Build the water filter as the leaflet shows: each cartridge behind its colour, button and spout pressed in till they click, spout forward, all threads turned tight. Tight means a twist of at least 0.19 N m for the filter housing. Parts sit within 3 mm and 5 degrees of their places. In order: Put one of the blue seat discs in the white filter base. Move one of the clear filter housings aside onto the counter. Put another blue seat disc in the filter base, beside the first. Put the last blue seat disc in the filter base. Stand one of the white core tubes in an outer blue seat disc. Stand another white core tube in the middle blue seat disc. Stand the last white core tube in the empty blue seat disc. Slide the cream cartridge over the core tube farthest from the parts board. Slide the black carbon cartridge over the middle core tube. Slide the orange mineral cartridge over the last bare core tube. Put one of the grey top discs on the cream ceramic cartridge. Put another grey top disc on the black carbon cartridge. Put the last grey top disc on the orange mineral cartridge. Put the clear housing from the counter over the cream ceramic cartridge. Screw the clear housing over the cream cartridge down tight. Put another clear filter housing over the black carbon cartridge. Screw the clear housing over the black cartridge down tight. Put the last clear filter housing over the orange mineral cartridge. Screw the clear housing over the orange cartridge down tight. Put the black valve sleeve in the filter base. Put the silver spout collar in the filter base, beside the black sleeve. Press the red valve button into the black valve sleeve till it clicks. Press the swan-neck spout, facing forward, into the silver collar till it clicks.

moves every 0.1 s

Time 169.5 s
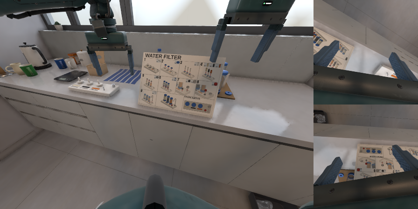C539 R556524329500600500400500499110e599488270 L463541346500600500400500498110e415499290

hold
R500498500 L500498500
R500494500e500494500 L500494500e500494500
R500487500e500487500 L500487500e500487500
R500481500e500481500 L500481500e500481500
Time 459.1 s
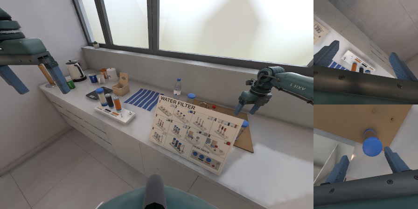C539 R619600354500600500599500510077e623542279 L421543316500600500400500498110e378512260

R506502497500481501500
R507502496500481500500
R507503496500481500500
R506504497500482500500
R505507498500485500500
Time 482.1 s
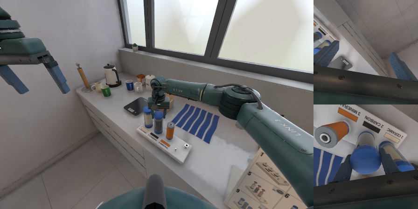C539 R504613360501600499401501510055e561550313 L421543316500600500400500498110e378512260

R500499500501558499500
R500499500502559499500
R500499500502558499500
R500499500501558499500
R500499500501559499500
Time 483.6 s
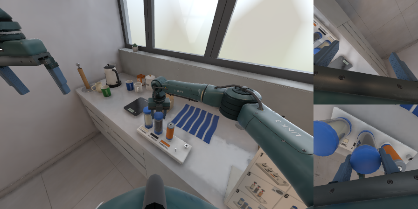C539 R504614360499600499600501491055e562550313 L421543316500600500400500498110e378513260

R500498500501558497500
R500498500501559497500
R500498500500558497500
R500498500500558498500
R500498500500558498500
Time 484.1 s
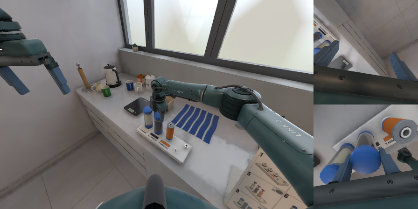C539 R504614360500600500543500410055e562550313 L421543316500600500400500498110e378513260

R500498500500557498500
R500497500500550499500e495495502
R500497500500539499500
R500497500500523500500
hold
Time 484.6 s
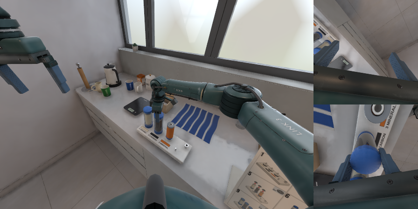C539 R504613360501600500477500403055e561548313 L421542316500600500400500498110e378512260

hold
hold
R500497500500500500513
hold
hold
hold
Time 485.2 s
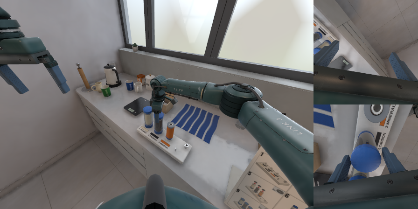C539 R504612360501600500477500403068e561548313 L421543316500600500400500499110e378512260

R500502500499492500500
R500501499499479500500
R500500499499464500500
R500500500500451500500
R500500500500444500500
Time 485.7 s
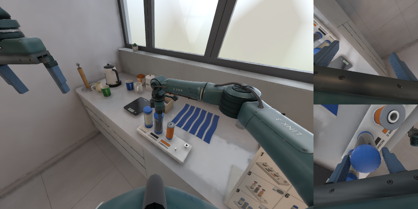C539 R504612360501600499513499401068e561548313 L421543316500600500400500498110e378512260

R500500500499442500500
R500500500499442500500
R500501500499442500500
R500500500499441500500
R500500500499442500500
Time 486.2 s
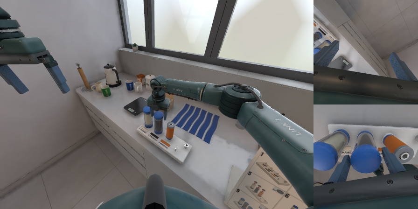C539 R504612360501600500592499461068e561549313 L421543316500600500400500498110e378512260

R500500500499442501500
R500500500499442501500
R500500500499442500500
R500500500499442500500
R500500500499442500500
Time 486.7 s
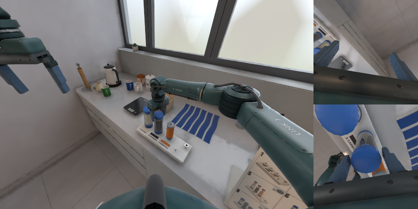C539 R504612360501600499573499568068e561549313 L421543316500600500400500498110e378512260

R500500500499442501500
R500500500499442501500
R500500500499442501500
R500500500500441500500
R500500500500441500500
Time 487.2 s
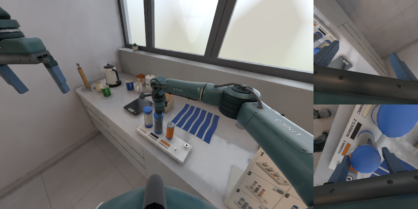C539 R504612360501600500479501598068e561549313 L421543316500600500400500498110e378512260

R500500500499442500500
R500500500499442500500
R500500500499442500500
R500500500499442500500
R500500500499442500500
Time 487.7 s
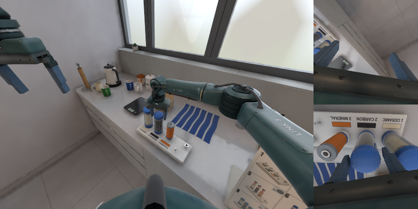C539 R504612360501600500405501531068e561549313 L421543316500600500400500498110e378512260

R500500500499442500500
R500500500499446500500
R500500500499455500500
R500501500499469500500
R500502500500485500500
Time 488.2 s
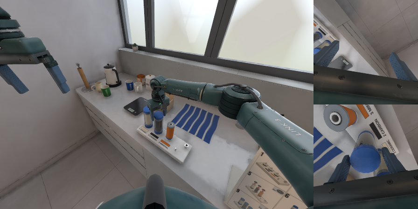C539 R504612360501600500414501449068e561549313 L421543316500600500400500498110e378512260

R500502499
hold
R501501500
hold
R500500501500500500477
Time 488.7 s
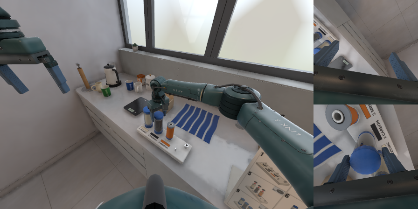C539 R504613360501600500416501446068e561549313 L421543316500600500400500498110e378512260

hold
hold
hold
hold
hold
R500500500500508500500
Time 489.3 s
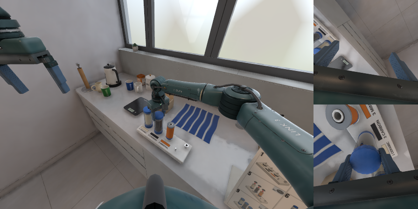C539 R504613360501600500416501446056e561549313 L421543316500600500400500498110e378512260

R500500500500521500500
R500500500500536500500
R500500500501549500500
R500500500501556500500
R500500500501558500500
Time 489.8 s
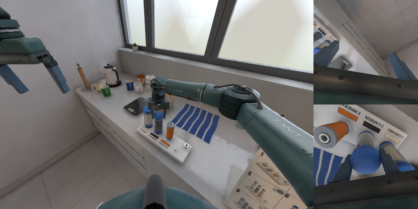C539 R504613360501600499400501500056e561550313 L421543316500600500400500498110e378512260

R500500500501558499500
R500499500501559499500
R500499500501559499500
R500499500501558499500
R500499500501558499500
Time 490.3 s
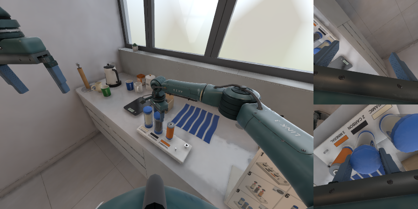C539 R504613360501600499458501591056e561550313 L421543316500600500400500498110e378512260

R500499500501559499500
R500499500501559499500e501496499
R500499500502558499500
R500499500502558499500
R500499500502558499500
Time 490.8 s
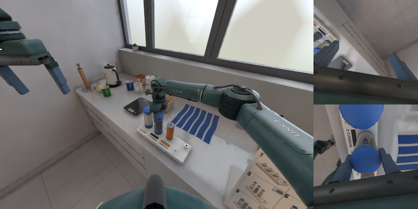C539 R504614360500600498558501581056e561550313 L421543316500600500400500499110e378512260

R500499500502558498500
R500499500502558498500
R500498500502558498500
R500498500501559498500
R500498500501558498500
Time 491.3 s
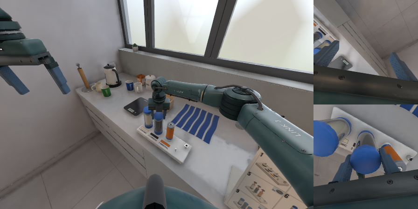C539 R504614360499600499600501491056e562550313 L421543316500600500400500498110e378512260

R500498500500558498500
R500498500500559498500
R500498500500559498500
R500498500500558498500
R500498500500558499500
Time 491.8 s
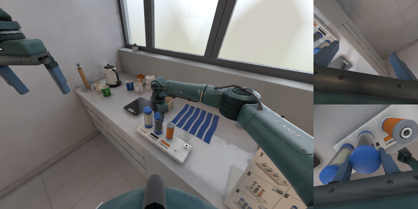C539 R504614360500600500552500414056e562550313 L421543316500600500400500498110e378512260

R500498500500554499500
R500498500500545500500
R500498500500531500500
R500498500500515500500
hold
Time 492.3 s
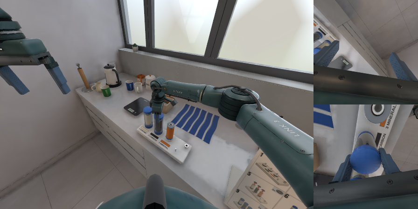C539 R504614360501600500477500403056e561551313 L421543316500600500400500499110e378512260

hold
R500497500500500500513
hold
hold
hold
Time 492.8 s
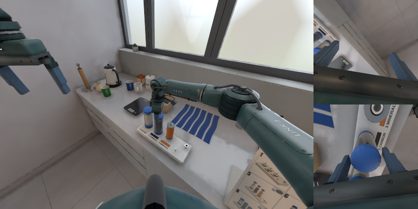C539 R504613360501600500477500403069e561550313 L421543316500600500400500498110e378512260

R500502499499497500500
R500501499499486500500
R500500500500472500500
R500500500500457500500
R501500500499447500500
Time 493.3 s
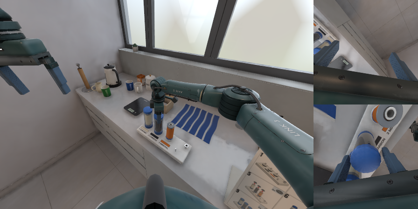C539 R504613360501600500504500400069e561550313 L421543316500600500400500498110e378512260

R500500500499442500500
R500500500499442500500
R500500500499442500500
R500500500499442501500
R500500500499441501500
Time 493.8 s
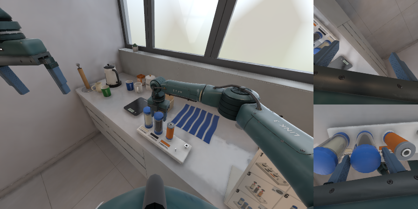C539 R504614360501600499592499460069e561550313 L421543316500600500400500498110e378512260

R500500500500441501500
R500500500500442500500
R500500500499442500500
R500500500499442500500
R500500500499442500500
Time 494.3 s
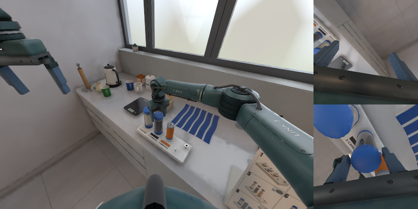C539 R504614360501600499580499559069e561550313 L421543316500600500400500498110e378512260

R500500500499442500500
R500500500499442501500
R500500500499442501500
R500500500499442500500
R500500500499441500500
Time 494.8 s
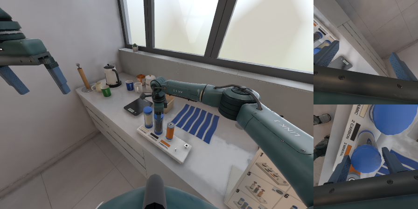C539 R504614360501600499489501599069e561550313 L421543316500600500400500499110e378512260

R500500501499442500500
R500500501499442501500
R500500500499442501500
R500500500499442500500
R500500500499442500500
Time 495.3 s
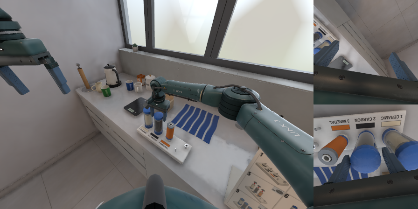C539 R504614360501600499409501541069e561550313 L421543316500600500400500499110e378512260

R500500500499441500500
R500500500499443501500
R500500500500451501500
R500500500500462500500
R500501500500478500500
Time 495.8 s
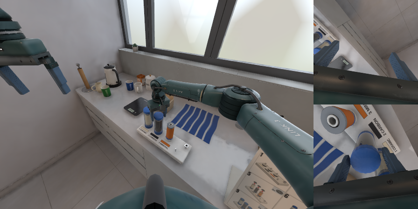C539 R504614360501600500412501453069e561550313 L421543316500600500400500499110e378512260

R500502500
R500502500500499500500
hold
R500500500500500500477
hold
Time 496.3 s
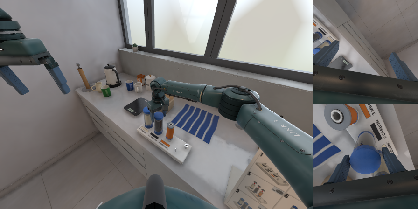C539 R504614360501600500416501446069e561550313 L421543316500600500400500498110e378512260

hold
hold
hold
hold
R500500500500504500500
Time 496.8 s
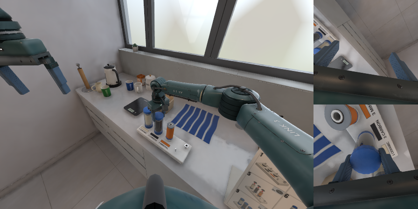C539 R504614360501600500416500446055e561550313 L421543316500600500400500498110e378512260

R500500500500523500500
R500500500500544500500
R500500500501555499500
R500500500501557499500
R500500500501558499500
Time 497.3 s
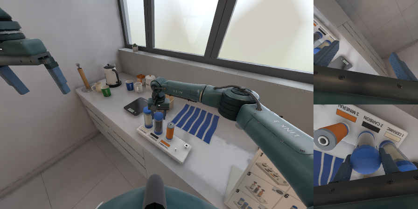C539 R504614360500600499401500515055e561551313 L421543316500600500400500498110e378512260

R500500500501559499500
R500500500501558499500
R500500500501558499500
R500499500501558499500
R500499500501558499500
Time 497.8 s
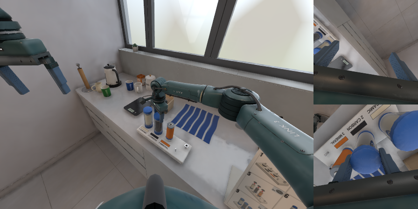C539 R504614360500600500463501593055e561551313 L421543316500600500400500498110e378512260

R500499500501558499500e498496501
R500499500501558499500
R500499500501558499500
R500499500501558499500
R500499500502558499500
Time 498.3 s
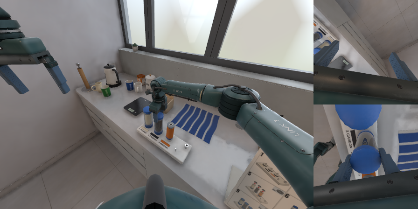C539 R504614360500600499561501579055e561550313 L421543316500600500400500498110e378512260

R500499500502558499500
R500499500502558498500
R500499500502556498500
R500499500501544498500
R500498500501531498500
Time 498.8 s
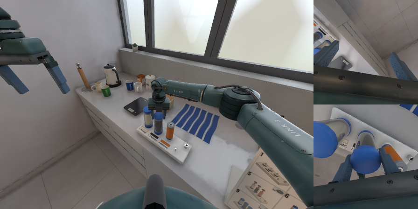C539 R504614360499600499600501495055e562550313 L421543316500600500400500499110e378512260

R500498500501523498500
R500498500500522498500
R500498500500522498500
R500498500500521498500
R500498500500513498500
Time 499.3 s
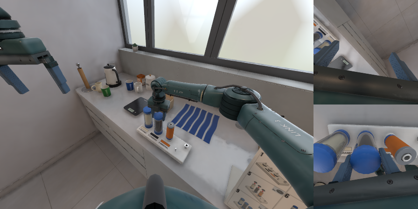C539 R504614360500600500590500457055e562550313 L421543316500600500400500498110e378512260

R500498500500506498500
hold
hold
R500498500499501499515
hold
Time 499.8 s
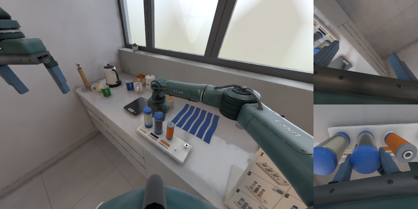C539 R504614360500600500588500453060e562550313 L421543316500600500400500498110e378512260

hold
hold
R501500499
R501495499
R501488500
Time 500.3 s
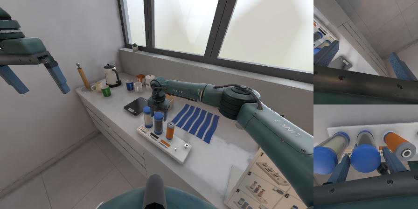C539 R504613360501600499588499452070e561549313 L421543316500600500400500499110e378512260

R501477500500499500500
R504467499500498500500
R513461498500495500500
R523463496500492500507
R535473493499488500500
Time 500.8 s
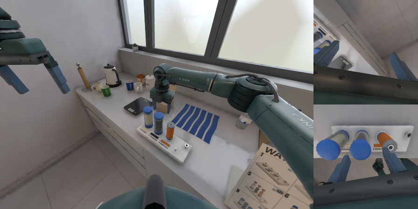C539 R509597359501600500591499458072e568541312 L421543316500600500400500498110e378512260

R545483491499485500500
R551493490499483500500
R554498489500482500500
R555501489499481500500
R555501489499481500500
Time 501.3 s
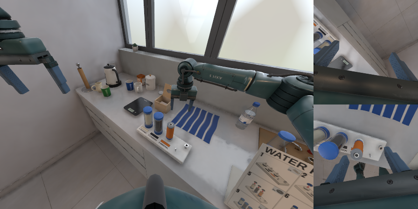C539 R535592354501600500599499487077e592539305 L421543316500600500400500498110e378512260

R554502489499481500500
R555502489499482500500e539499474
R555502489499482500500
R555501489500481500500
R555502489500481500500
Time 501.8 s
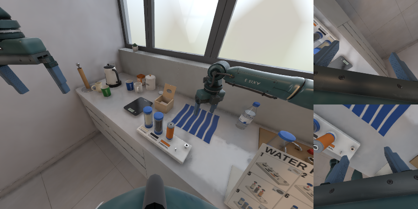C539 R563593348500600500598500521077e612540291 L421543316500600500400500498110e378512260

R555502490499481499500
R555502489499481499500
R555501489499481500500
R555501489500481500500
R555502490500481500500
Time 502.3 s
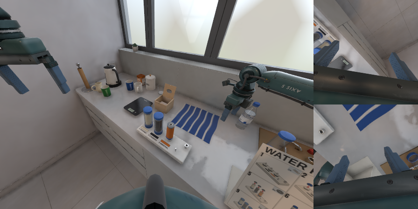C539 R592594343501600499585500553077e625542275 L421543316500600500400500498110e378512260

R554502490500482500500
R554501489499482500500
R555501489499481500500
R556502489500481500500e507497480
R555502489500481500500
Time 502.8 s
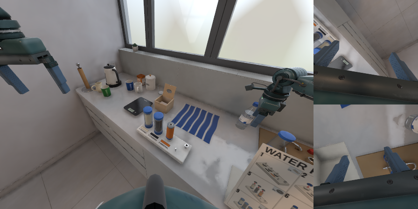C539 R621595337501600499563500577077e631542263 L421543316500600500400500498110e378512260

R555501489500481500500
R555502489499481499500
R554502489500481499500
R553503490500481500500
R550505490500482500500
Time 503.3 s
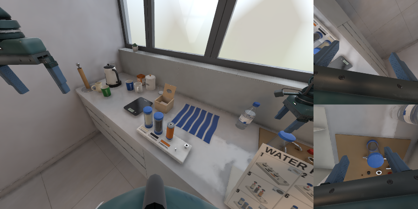C539 R649596331501600499534500594077e633543258 L421543316500600500400500498110e378512260

R542510492500485500500
R531513494500489499500
R519513497500493499500
R509511498
R503506500
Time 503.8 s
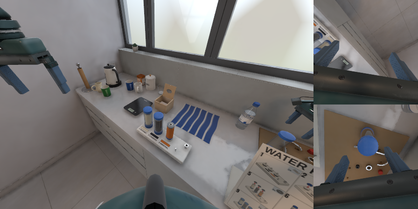C539 R663602328501600500517500599077e632544260 L421543316500600500400500498110e378512260

hold
hold
R499500500
hold
hold
